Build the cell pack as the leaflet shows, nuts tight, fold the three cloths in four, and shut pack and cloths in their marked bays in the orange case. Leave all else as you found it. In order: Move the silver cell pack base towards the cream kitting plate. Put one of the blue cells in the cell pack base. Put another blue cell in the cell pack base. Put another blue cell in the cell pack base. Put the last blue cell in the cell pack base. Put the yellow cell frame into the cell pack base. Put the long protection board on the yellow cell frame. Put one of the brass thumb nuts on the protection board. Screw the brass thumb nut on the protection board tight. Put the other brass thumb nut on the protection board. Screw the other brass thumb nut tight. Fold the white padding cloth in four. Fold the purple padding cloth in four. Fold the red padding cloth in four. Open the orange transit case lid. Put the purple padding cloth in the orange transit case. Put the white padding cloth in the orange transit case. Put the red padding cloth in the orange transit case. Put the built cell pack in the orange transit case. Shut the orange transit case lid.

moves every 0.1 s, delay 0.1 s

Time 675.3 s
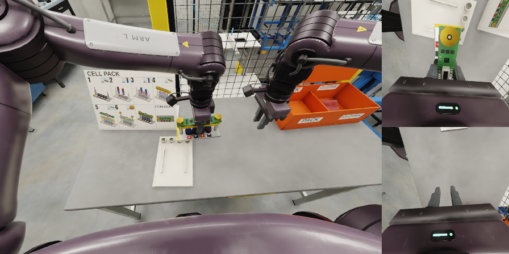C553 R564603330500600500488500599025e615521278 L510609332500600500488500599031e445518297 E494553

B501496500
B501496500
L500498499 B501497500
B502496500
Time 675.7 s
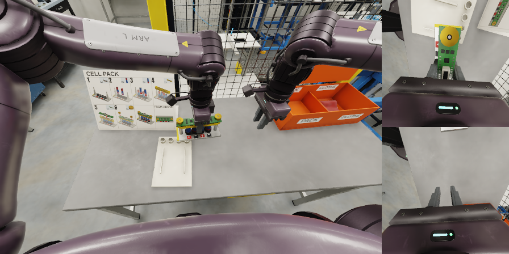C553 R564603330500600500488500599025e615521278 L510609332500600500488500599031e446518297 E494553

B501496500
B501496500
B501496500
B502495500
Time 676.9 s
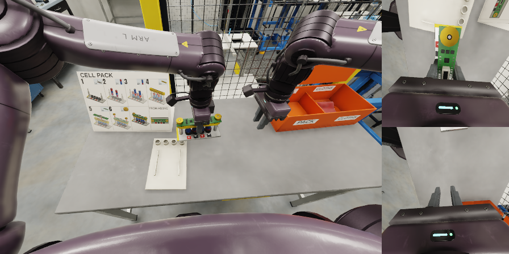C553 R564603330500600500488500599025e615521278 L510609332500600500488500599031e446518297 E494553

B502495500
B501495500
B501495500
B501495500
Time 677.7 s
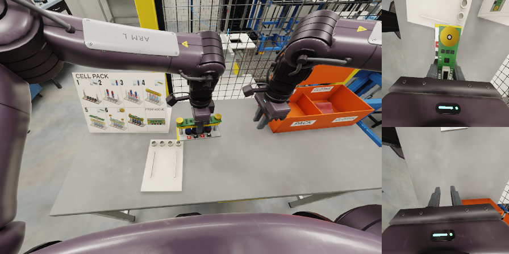C553 R564603330500600500488500599025e615521278 L510609332500600500488500599031e446518297 E494553

B501496500
B501497500
B501497500
B501497500
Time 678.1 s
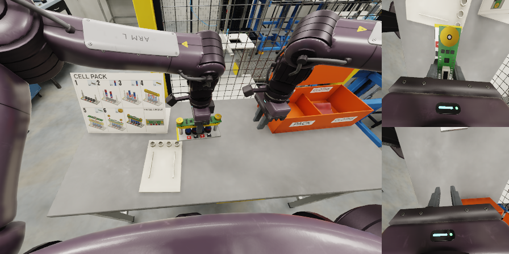C553 R564603330500600500488500599025e615521278 L510609332500600500488500599031e446518297 E494553

B501497500
B501497500
hold
B501498500
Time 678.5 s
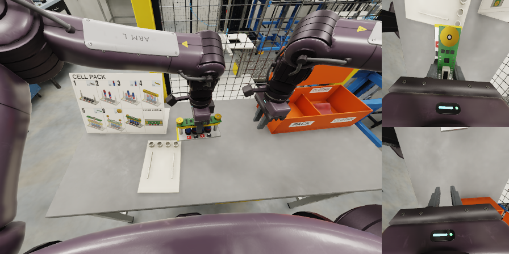C553 R564603330500600500488500599025e615521278 L510609332500600500488500599031e446518297 E494553

hold
hold
B500499500
hold
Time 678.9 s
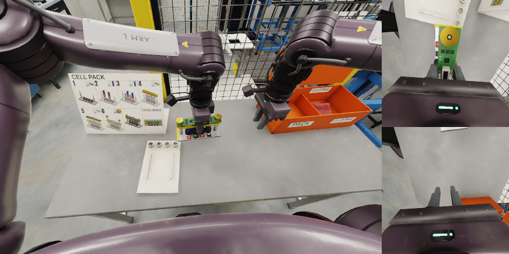C553 R564603330500600500488500599025e615521278 L510609332500600500488500599031e446518297 E494553

hold
B501498500
B502495500
B502493500
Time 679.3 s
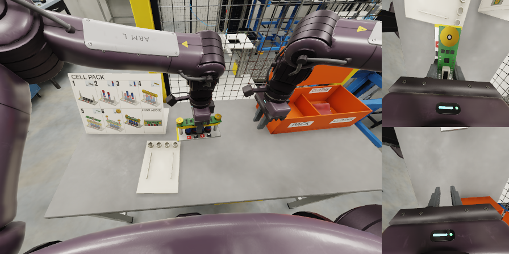C553 R564603330500600500488500599025e615521278 L510609332500600500488500599031e446518297 E494553

B502494500
B501496500
hold
hold
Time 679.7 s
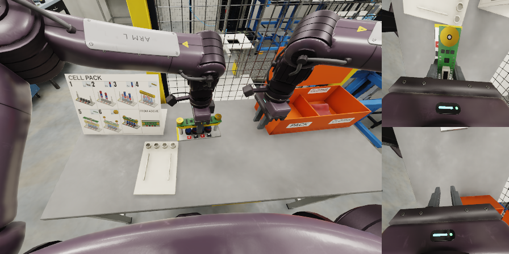C553 R563603330500600500488500599025e614521278 L510609331500600500488500599031e445518297 E494553

B500500500
B501499500
hold
B501498500
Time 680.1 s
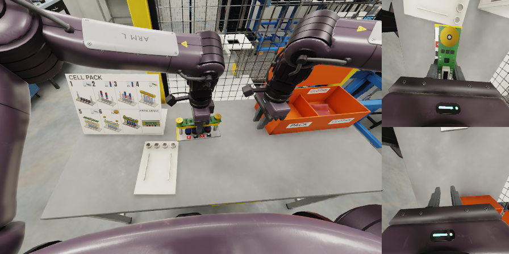C553 R564603330500600500488500599025e615521279 L510609332501600500488500599031e446518298 E494553

B501497500
hold
B500498500
B501497500
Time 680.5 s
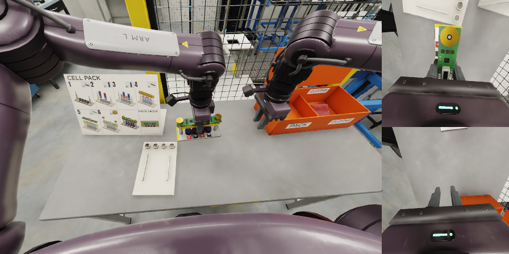C553 R564603330500600500488500599025e615521278 L510609332500600500488500599031e445518297 E494553

B501496500
B501496500
B501496500
B501496500
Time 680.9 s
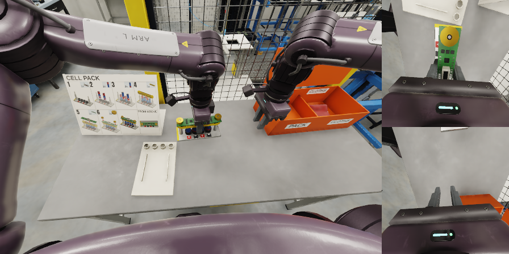C553 R564603330500600500488500599025e615521278 L510609332500600500488500599031e446518297 E494553

B501496500
B502496500
B502496500
B502496500
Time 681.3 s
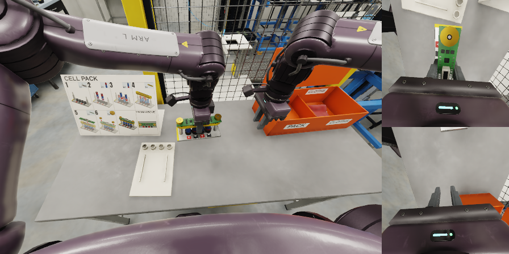C553 R564603330500600500488500599025e615521279 L510609332500600500488500599031e446518298 E494553

B501495500
B501495500
B502495500
B502495500
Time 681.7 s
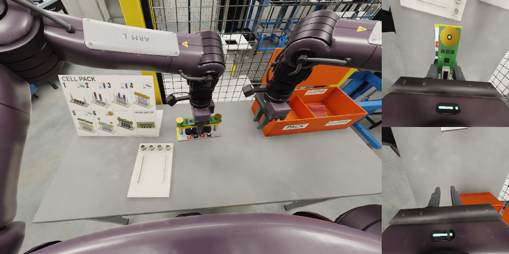C553 R564603330500600500488500599025e615521278 L510609332500600500488500599031e446518297 E494553

B502495500
B502495500
B501495500
B501495500
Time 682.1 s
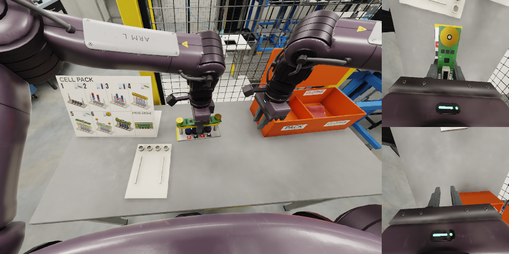C553 R564603330500600500488500599025e615521278 L510609332500600500488500599031e446518297 E494553

B502495500
B502495500
B501495500
B501495500
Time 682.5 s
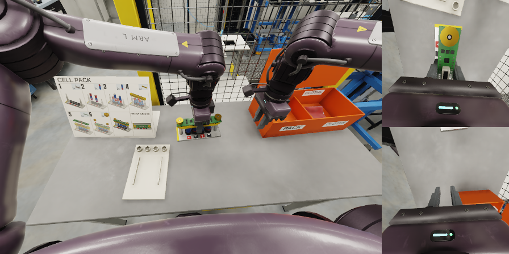C553 R564603330500600500488500599025e615521278 L510609332500600500488500599031e446518297 E494553

B502495500
B502496500
B501496500
B501496500
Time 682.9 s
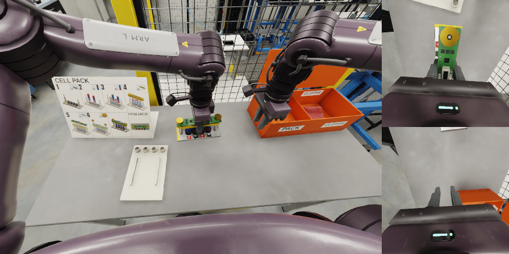C553 R564603330500600500488500599025e615521278 L510609332500600500488500599031e445518297 E494553

B501496500
B501496500
B501497500
B501497500
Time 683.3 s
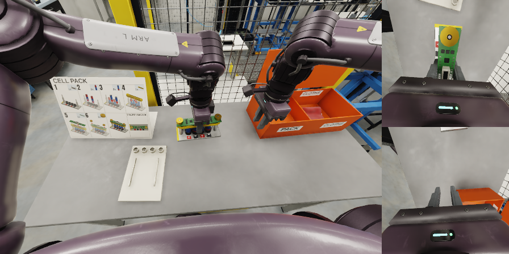C553 R564603330500600500488500599025e615521278 L510609332500600500488500599031e446518297 E494553

hold
B501498500
B501498500
B501498500
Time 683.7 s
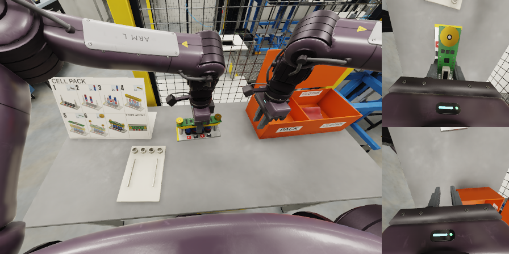C553 R564603330500600500488500599025e615521278 L510609332500600500488500599031e446518297 E494553

B501498500
hold
hold
hold
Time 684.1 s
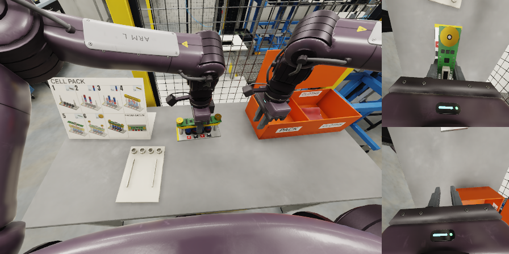C553 R564603330500600500488500599025e615521278 L510609332500600500488500599031e445518297 E494553

B500499500
B501497500
B502494500
B502493500
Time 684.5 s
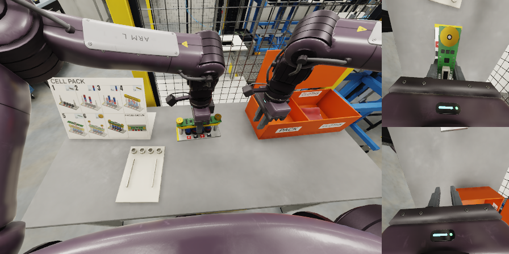C553 R564603330500600500488500599025e615521279 L510609332500600500488500599031e446518298 E494553

B502494500
B501496500
hold
hold
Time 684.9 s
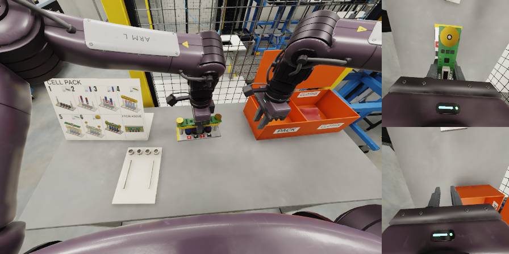C553 R563603330500600500488500599025e614521278 L510609332500600500488500599031e445518297 E494553

B500500500
hold
B501498500
hold
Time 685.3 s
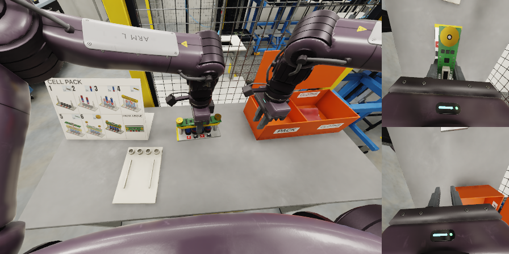C553 R564603330500600500488500599025e615521279 L510609332500600500488500599031e446518297 E494553

B501498500
B501498500
B501497500
B501497500
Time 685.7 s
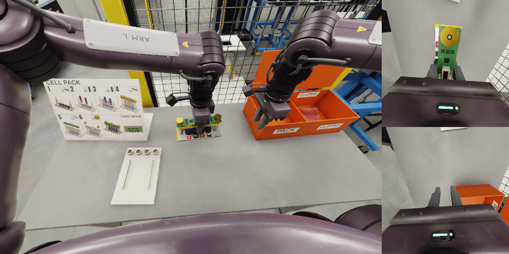C553 R564603330500600500488500599025e615521278 L510609332500600500488500599031e445518297 E494553

B501497500
B501496500
B501496500
B501496500
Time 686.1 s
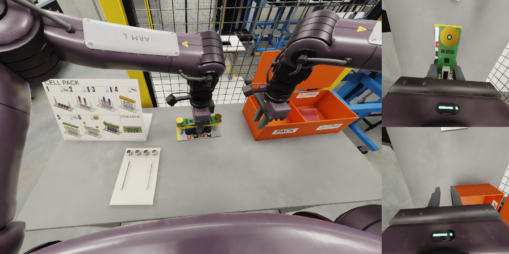C553 R564603330500600500488500599025e615521278 L510609332500600500488500599031e446518297 E494553

B501496500
B501496500
B502496500
B502495500
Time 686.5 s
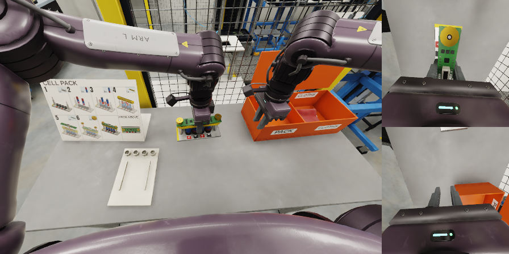C553 R564603330500600500488500599025e615521278 L510609332500600500488500599031e446518297 E494553

B502495500
B501495500
B501495500
B502495500
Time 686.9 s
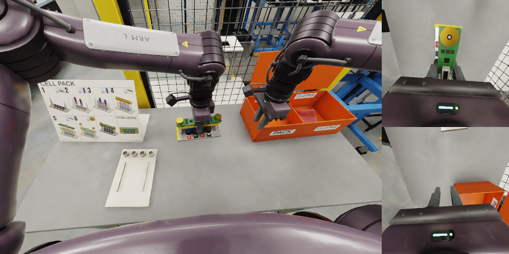C553 R564603330500600500488500599025e615521278 L510609332500600500488500599031e446518297 E494553

B502495500
B502495500
B501495500
B501495500
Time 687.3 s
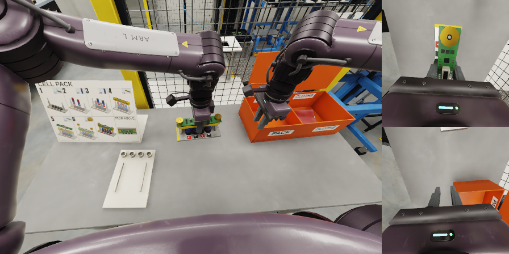C553 R564603330500600500488500599025e615521278 L510609332500600500488500599031e446518297 E494553

B502495500
B502495500
B502495500
B501495500
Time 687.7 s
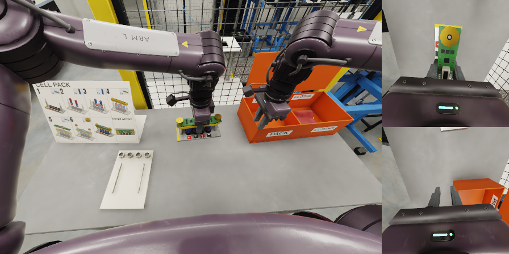C553 R564603330500600500488500599025e615521278 L510609332500600500488500599031e446518297 E494553

B501496500
B501496500
B502496500
B502496500
